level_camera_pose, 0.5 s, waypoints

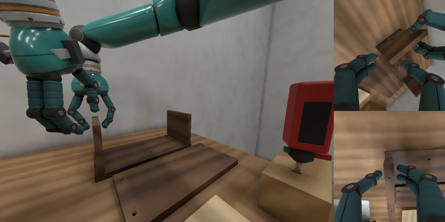R -219 86 333, 2 100 0, 83 -2 56, 31, tips 0 -24 146, 12 24 147, -12 23 147. L -173 42 227, 0 91 42, 2 -42 91, 54, tips 0 36 145, 12 -35 147, -12 -35 147. Base. Camera 205, 0 14 99, 100 0 0
R445521333502600500583498556031t500500500i500500500m500500500 L457510307500591542502458591054t500500500i500500500m500500500 B500500500

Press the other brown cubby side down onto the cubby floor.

R445538333502600500583498556030 L457517307500591541502459591054
